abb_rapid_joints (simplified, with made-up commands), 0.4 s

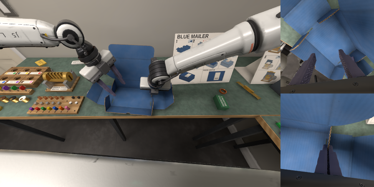R joints 112 11 -127 106 -103 55 -79, 490 -41 894, 40 -1 -92, -1 -100 0, 2. L joints 115 49 -115 112 -70 60 -66, 440 136 980, 7 -32 -94, 83 -50 24, 66. Torso joints 371. Base. Head 4 53. Camera 144 5 1332, 60 4 -80, 7 -100 0
T_ROB_R: MoveAbsJ [112.5,10.6,-126.8,106.2,-102.8,55.5,-79.4], v10, fine, tool0;
T_ROB_R: g_MoveTo 2.1;
T_ROB_L: MoveAbsJ [114.7,48.7,-115.0,112.3,-70.3,60.4,-66.5], v10, fine, tool0;
T_ROB_L: g_MoveTo 65.8;
Set_torso [370.8];
Set_base [0.0,0.0,0.0];
Set_head [3.9,52.7];

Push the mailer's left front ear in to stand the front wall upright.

T_ROB_R: MoveAbsJ [112.1,10.4,-126.9,105.7,-102.4,55.4,-80.0], v10, fine, tool0;
T_ROB_R: g_MoveTo 1.6;
T_ROB_L: MoveAbsJ [119.8,51.8,-119.0,115.2,-69.5,65.5,-51.0], v150, fine, tool0;
Set_base [0.1,0.0,0.0];
Set_head [3.9,52.6];
